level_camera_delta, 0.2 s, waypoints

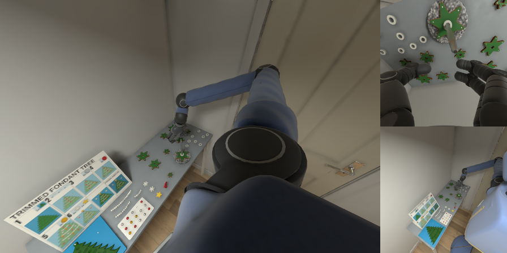R -101 724 655, -18 96 20, -78 -1 -62, 51, tips 0 -38 161, 15 35 162, -15 36 162. Base. Head -55 43. Camera 898, 0 68 73, 100 0 0

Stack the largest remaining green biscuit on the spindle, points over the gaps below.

R442552668485478486501t500500500i500501501m500501501 B500500500
